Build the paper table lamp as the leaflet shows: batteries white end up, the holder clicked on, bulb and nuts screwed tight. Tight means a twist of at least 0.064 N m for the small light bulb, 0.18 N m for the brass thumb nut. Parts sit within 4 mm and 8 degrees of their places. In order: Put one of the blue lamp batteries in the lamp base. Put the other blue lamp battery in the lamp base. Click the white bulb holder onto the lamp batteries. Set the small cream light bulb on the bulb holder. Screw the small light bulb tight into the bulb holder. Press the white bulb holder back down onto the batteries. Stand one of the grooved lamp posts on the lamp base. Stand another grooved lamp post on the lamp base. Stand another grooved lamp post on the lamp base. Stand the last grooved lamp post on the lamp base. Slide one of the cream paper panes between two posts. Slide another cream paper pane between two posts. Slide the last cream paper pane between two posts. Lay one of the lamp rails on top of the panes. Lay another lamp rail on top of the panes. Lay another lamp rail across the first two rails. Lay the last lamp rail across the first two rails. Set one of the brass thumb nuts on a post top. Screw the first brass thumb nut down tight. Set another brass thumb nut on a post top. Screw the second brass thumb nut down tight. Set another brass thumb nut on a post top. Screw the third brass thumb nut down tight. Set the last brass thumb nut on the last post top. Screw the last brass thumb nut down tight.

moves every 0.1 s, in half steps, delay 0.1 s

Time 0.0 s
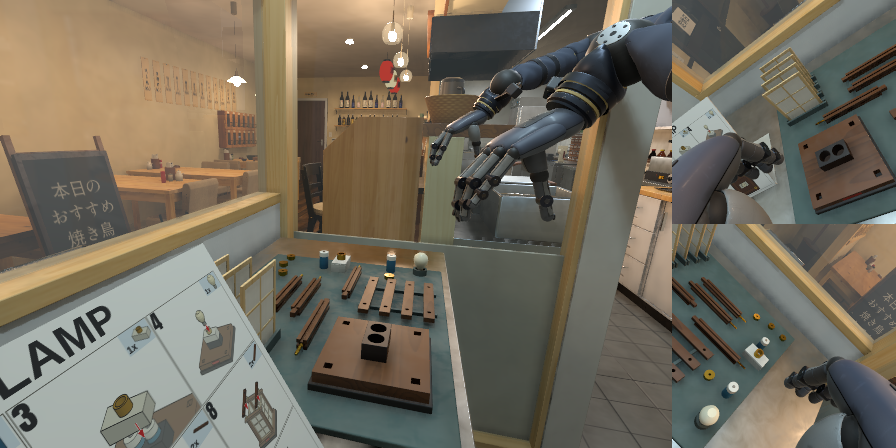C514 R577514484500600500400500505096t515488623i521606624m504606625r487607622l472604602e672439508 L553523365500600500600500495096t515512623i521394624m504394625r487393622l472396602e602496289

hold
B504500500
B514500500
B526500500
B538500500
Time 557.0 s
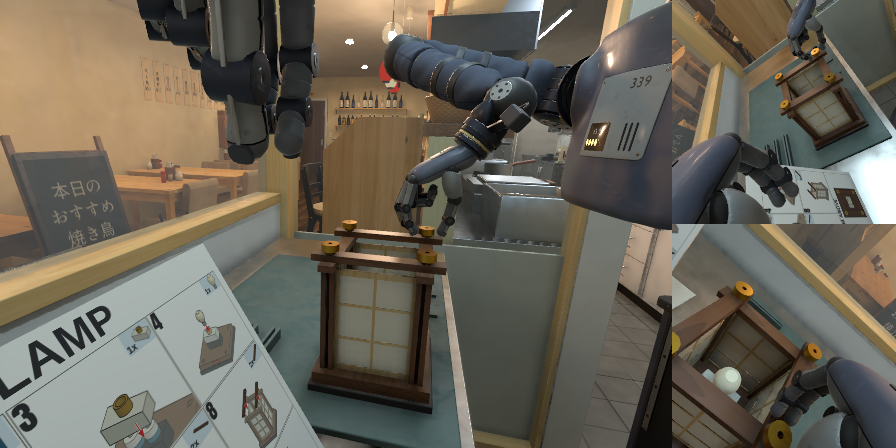C514 R534535388500600500400500507031t515524625i524569625m506570626r490540566l479539559e532458454 L488499286500600500495500400020t515471624i524435625m506436625r490460566l479461560e554479250

R498500501499412498500e553494599
R501498502498412501500
R503498501498412501500e558488575
R502500499500418500500
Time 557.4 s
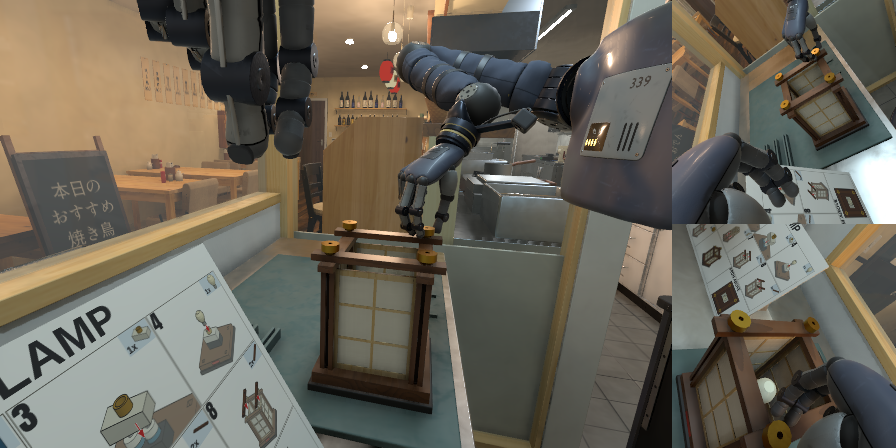C514 R534535388500600501418501443031t515524625i524569625m506570626r490540566l479539559e543457474 L488499286500600500495500400020t515471624i524435625m506436625r490460566l479461560e554479250

R499498498499428498500
R497498499497452499500
R496498500497480499500
hold
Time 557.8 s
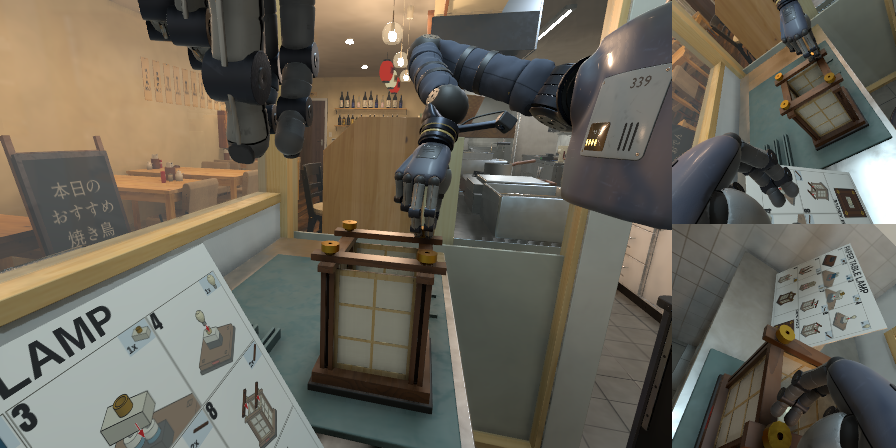C514 R534535387500600501451500413031t515524625i524569625m506570626r490540566l479539559e550451481 L488499286500600500495500400020t515471624i524435625m506436625r490460566l479461560e554479250

hold
Rt500502500m500498500
Rt500506500i500496501m500494500
hold
Rt500506500i500495500m500494500
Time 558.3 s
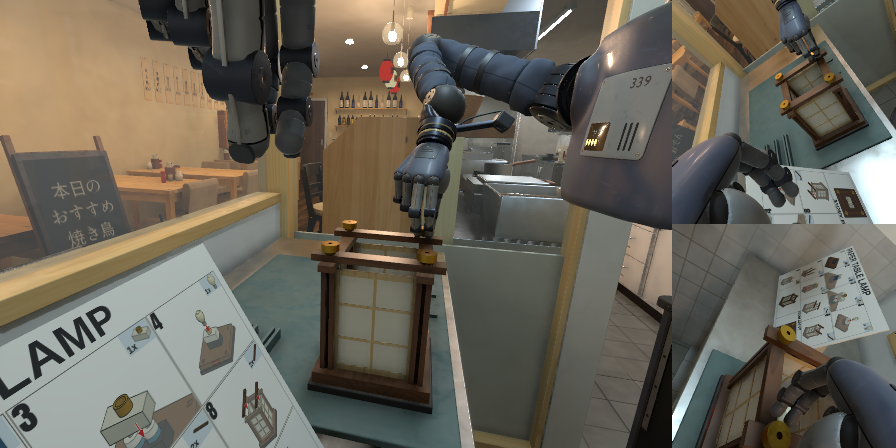C514 R534535388500600500451500413027t515526625i524568625m506567626r490540566l479539559e550451481 L488499286500600500495500400020t515471624i524435625m506436625r490460566l479461560e554479250

Rt500500499i500493500m500494500
Ri500493499m500499499
Ri500493500
Rt500507499i499498499m500496498
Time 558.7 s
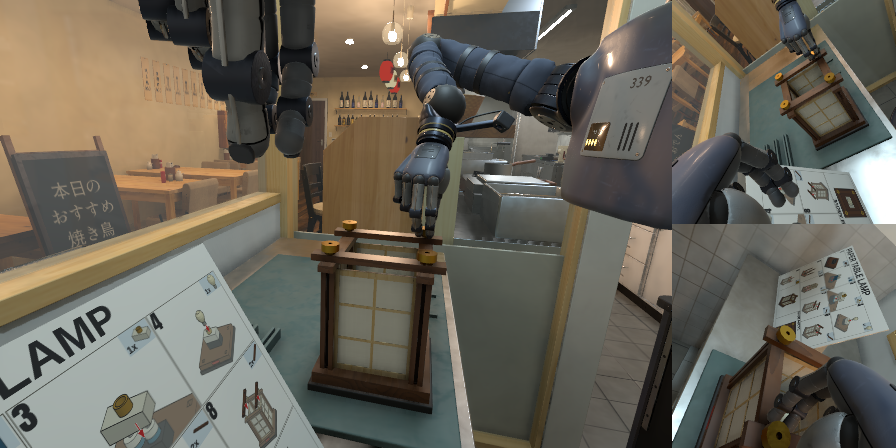C514 R534535387500600500451500413020t515527624i524562626m506563626r490540566l479539559e550451481 L488499286500600500495500400020t515471624i524435625m506436625r490460566l479461560e554479250

Rt501513497i499497498m500493498r500500497l500500498
Rt501511498i499498498m500495499
Rt501511497i499496498m500494498r500500497l501500497
R502500499500510500500t501511498i499495499r500500497
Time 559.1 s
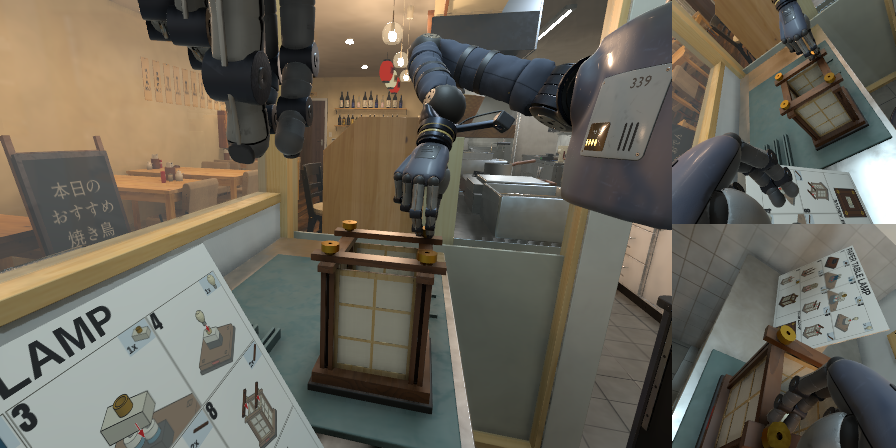C514 R534535388500600500451500413018t515529624i524561625m506562626r490540564l479539557e550451481 L488499286500600500495500400020t515471624i524435625m506436625r490460566l479461560e554479250

R502500499500524500500r500500497l501501498
R500500500500544500500r500500497l500500498e484522494
R501500502500562500500t502512497m499493497r500500497l500500498
R500500500500576500500t502512497i499495498m499492497l500500498
